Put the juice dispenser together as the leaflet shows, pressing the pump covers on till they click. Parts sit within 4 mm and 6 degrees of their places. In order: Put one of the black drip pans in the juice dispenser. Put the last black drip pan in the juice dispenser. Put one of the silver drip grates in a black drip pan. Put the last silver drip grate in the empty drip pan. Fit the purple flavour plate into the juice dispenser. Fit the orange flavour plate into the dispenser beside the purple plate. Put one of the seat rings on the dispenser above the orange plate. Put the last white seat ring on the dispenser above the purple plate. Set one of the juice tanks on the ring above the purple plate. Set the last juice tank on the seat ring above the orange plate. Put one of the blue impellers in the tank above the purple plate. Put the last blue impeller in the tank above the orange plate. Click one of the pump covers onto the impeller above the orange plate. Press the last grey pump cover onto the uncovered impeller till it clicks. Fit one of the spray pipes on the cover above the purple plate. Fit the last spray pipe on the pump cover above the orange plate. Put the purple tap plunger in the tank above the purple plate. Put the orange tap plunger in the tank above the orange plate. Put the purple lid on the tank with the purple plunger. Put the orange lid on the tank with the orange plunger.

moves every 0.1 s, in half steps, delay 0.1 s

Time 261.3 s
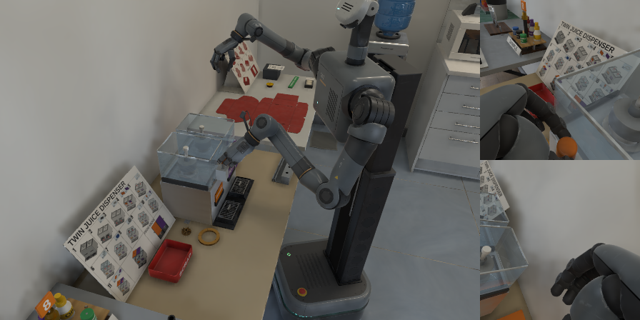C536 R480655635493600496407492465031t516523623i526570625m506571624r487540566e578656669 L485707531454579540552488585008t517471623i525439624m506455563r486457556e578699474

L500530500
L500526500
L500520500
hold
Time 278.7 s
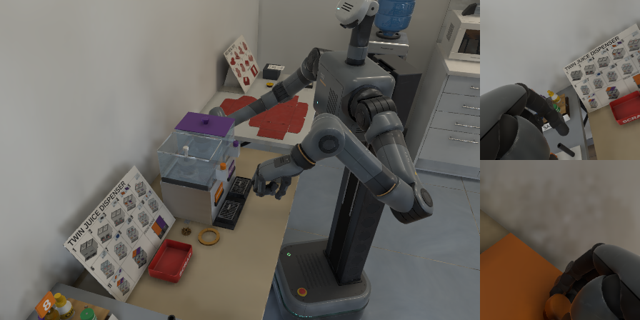C536 R442765648494600503404493528023t517525623i525566625m506565624r487540560e551685640 L519654423491600500600509501020t517479623i526429625m506457574r487460566e615665427

hold
Rr500501498
hold
R500490500
R498470499
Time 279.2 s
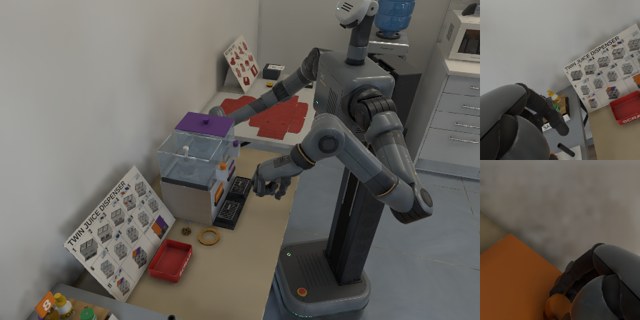C536 R442765648494600502404494528023t517526623i525566625m506565624r487542557e551684641 L519654423491600500600509501020t517479623i526429625m506457574r487460566e615665427

R496446499
R494424500
R493406502
R495396503498498499500
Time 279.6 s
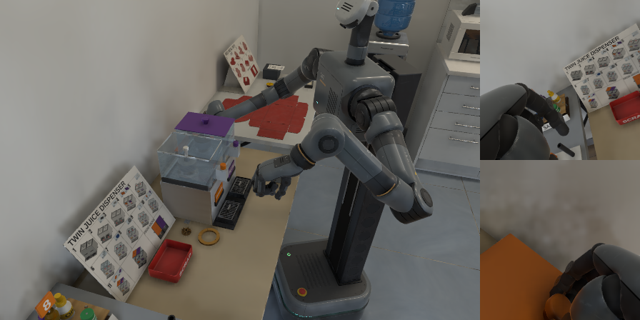C536 R441752648494600502404493528023t517526623i525566625m506565624r486542556e554679648 L519654423491600500600509501020t517479623i526429625m506457574r487460566e615665428

R497390503498496499500
R501390504500496500500e506448545
R501390504500494500500
R505390505500492500500
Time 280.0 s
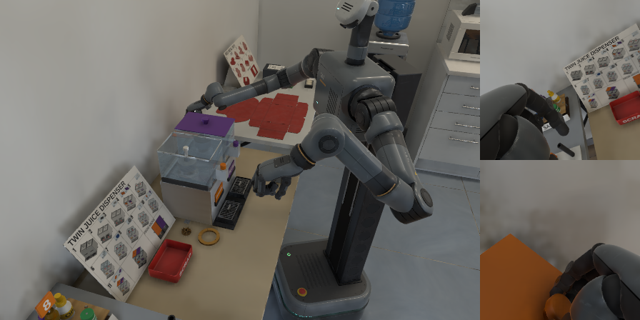C536 R440731649493600502404493526023t517526623i525566625m506565624r486542556e556671656 L519654423491600500600509501020t517479623i526429625m506457574r487460566e615665427

R507390504500490500500
R510390501500488500500
R512392493498484499500
R515394483498480499500
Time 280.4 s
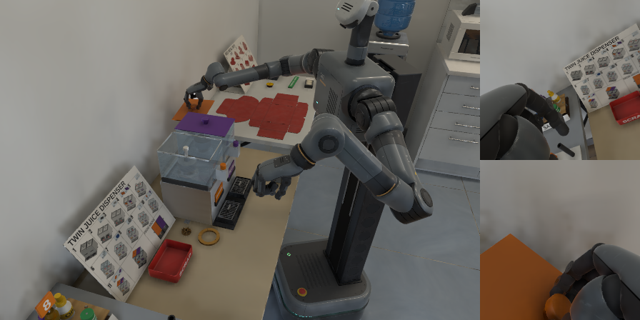C536 R442704649493600501402493517023t517526623i525566625m506565624r486542556e559656665 L519654423491600500600509501020t517479623i526429625m506457574r487460566e615665427

R516396471500474500500e509442521
R517406453500468500500e504446516
R513418435500466500500e495456509
R510432424498464499500
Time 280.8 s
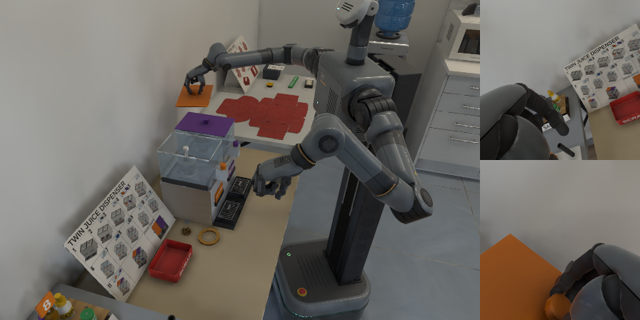C536 R445685643493600500400493499023t517526623i525566625m506565624r486542556e560647668 L519654423491600500600509501020t517479623i526429625m506457574r487460566e615665428

R507444413498462501500
R504456408498462501500
R505468404498464499500
R504474402499464502500
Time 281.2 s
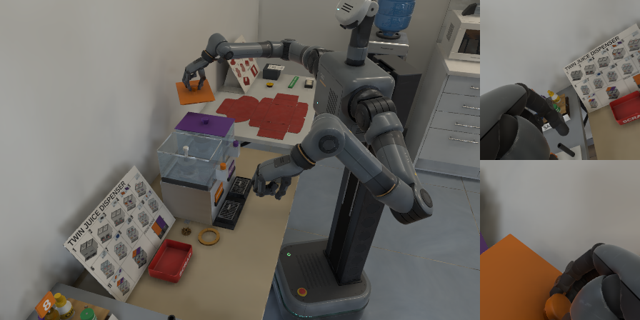C536 R447673624493600497404492471023t517526623i525566625m506565624r486542556e556643667 L519654423491600500600509501020t517479623i526429625m506457574r487460566e615665427

R502478399499464502500
R503484397498462499500
R503488397498462499500
R503492397498462501500
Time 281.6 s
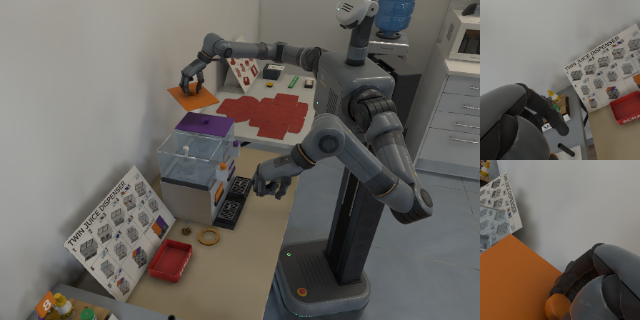C536 R448668599494600495418492443023t517526623i525566625m506565624r486542556e542647660 L519654423491600500600509501020t517479623i526429625m506457574r487460566e615665427

R502496399498464501500
R504500400498464499500
R506502400498464501500
R508508403498462501500
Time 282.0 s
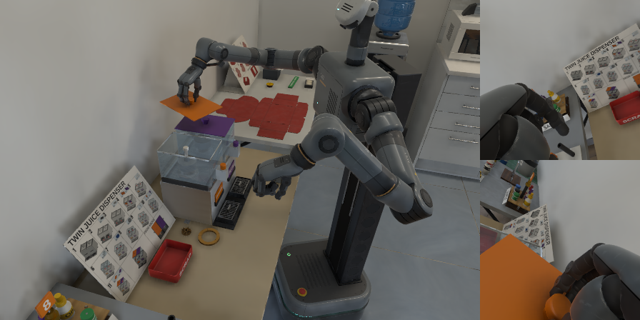C536 R449668579495600492435491425023t517526623i525566625m506565624r486542556e533650653 L519654423491600500600509501020t517479623i526429625m506457574r487460566e615665427

R507518405498464499500
R509532405498464499500
R507544411498468501500
R504550424498476501500
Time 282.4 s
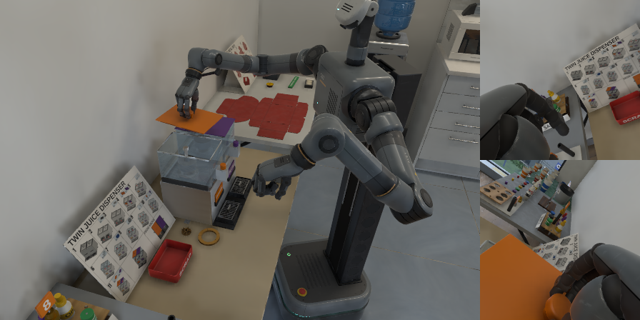C536 R450672557498599490459490409023t517526623i525566625m506565624r486542556e524654640 L519654423491600500600509501020t517479623i526429625m506457574r487460566e615665427

R502550440498484499500
R499542456500490500500
R499528475499494502500
R501512490
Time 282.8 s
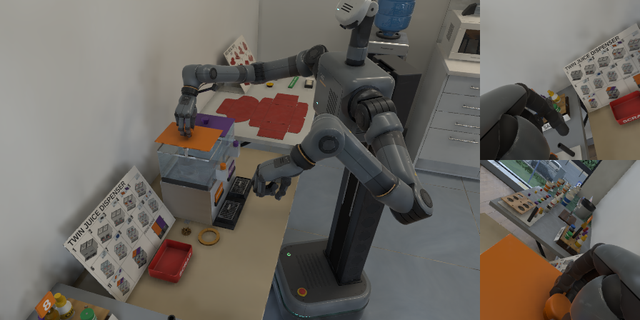C536 R451684542499599489473489404023t517526623i525566625m506565624r486542556e519659629 L519654423491600500600509501020t517479623i526429625m506457574r487460566e615665427

hold
hold
hold
R500508500
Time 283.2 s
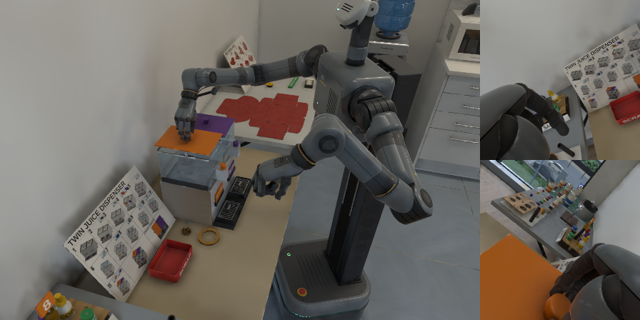C536 R451685542499599489474489404023t517526623i525566625m506565624r486542556e519659629 L519654423491600500600509501020t517479623i526429625m506457574r487460566e615665427

R502518501498500499500
R502522501
R502518501
R502516501
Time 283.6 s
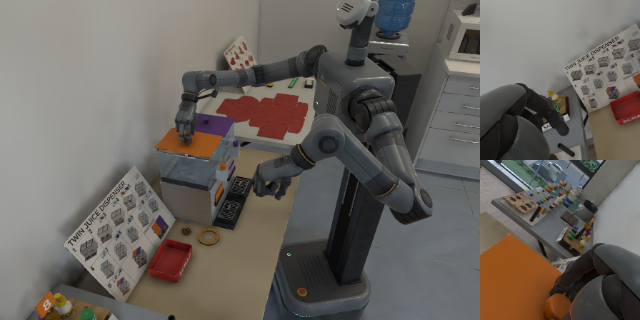C536 R451689542499599488474488404023t517526623i525566625m506565624r486542556e520661630 L519654423491600500600509501020t517479623i526429625m506457574r487460566e615665427

R500512500
R499506502
hold
hold
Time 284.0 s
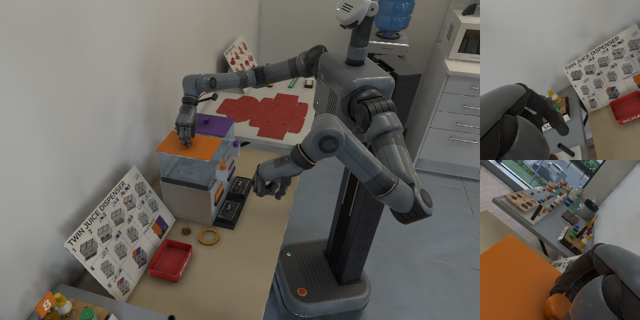C536 R451691542499599488474488404023t517526623i525566625m506565624r486542556e521662630 L519654423491600500600509501020t517479623i526429625m506457574r487460566e615665427

hold
Rt501513497i499492498m500495498
R500498500t500499500i500499500m500499500
Ri500501500m500501500
Rt500499500i500502500m500501500
Rt500499500i500502500m500502500
Rt500498500i500503500m500503500
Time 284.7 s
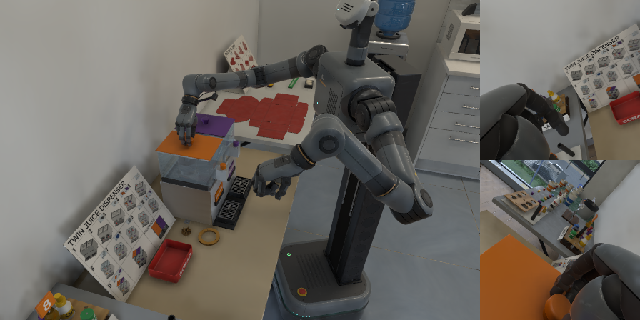C536 R451691542499599488474488404028t517523623i525568626m506567625r486542556e521662630 L519654423491600500600509501020t517479623i526429625m506457574r487460566e615665427

Rt500493500i501508500m500509500r500499504
Rt500494500i501507499m500507500r500499505
Rt500497500i500504499r500500506
Rt500501500i500500499m500500499r500499506
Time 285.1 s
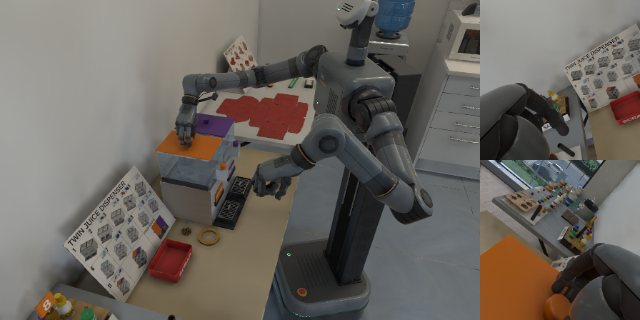C536 R451691542499599488474488404041t517518623i526575625m506575625r487541561e521662630 L519654423491600500600509501020t517479623i526429625m506457574r487460566e615665427

R500488500t500495500i500504500m500505500r500499505
R500472500t500488500i501510500m500511500
R506450500t500485500i501514500m500515500
R517434498t500490500
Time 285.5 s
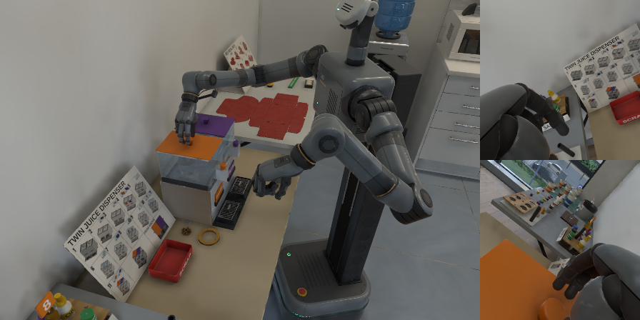C536 R451685542499599488473488404060t517508623i527585625m506585625r487540566e520660630 L519654423491600500600509501020t517479623i526429625m506457574r487460566e615665427

R540432498e501474521
R568442500
R592462504
R604480507
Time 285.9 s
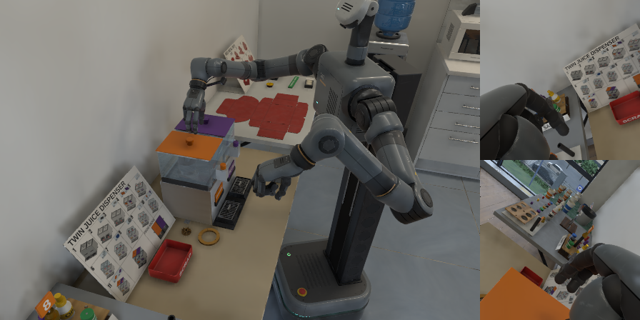C536 R465672542498599488473488404070t517503623i527590625m506590624r487540566e523656637 L519654423491600500600509501020t517479623i526429625m506457574r487460566e615665427

R608490508
R608496506
R600496506
R594496505
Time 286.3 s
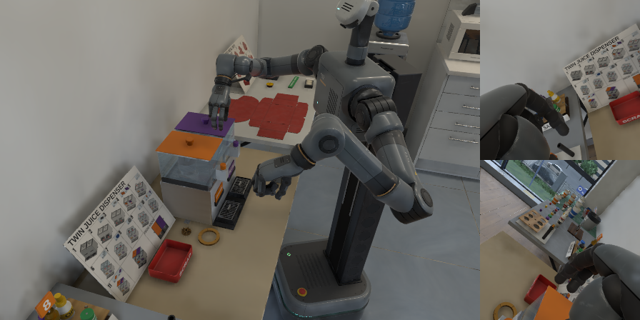C536 R488670543498599488473488404070t517503623i527590625m506590624r487540566e532657647 L519654423491600500600509501020t517479623i526429625m506457574r487460566e615665427

R576498504
R553498502
R531500502
hold
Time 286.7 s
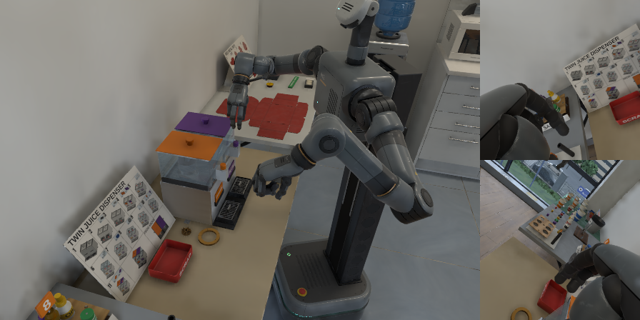C536 R501670544499599488473488404070t517503623i527590625m506590624r487540566e536657652 L519654423491600500600509501020t517479623i526429625m506457574r487460566e615665427

hold
hold
hold
hold
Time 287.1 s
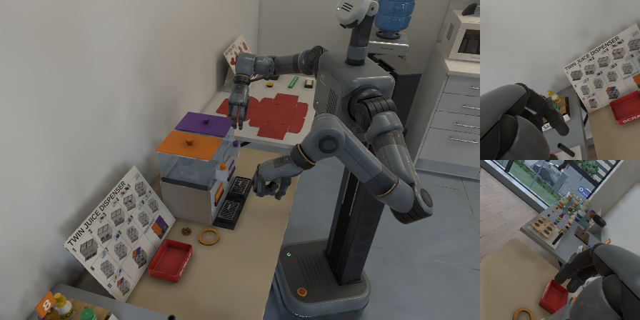C536 R501670544499599488474488404070t517503623i527590625m506590624r487540566e536657652 L519654423491600500600509501020t517479623i526429625m506457574r487460566e615665427

hold
hold
hold
hold
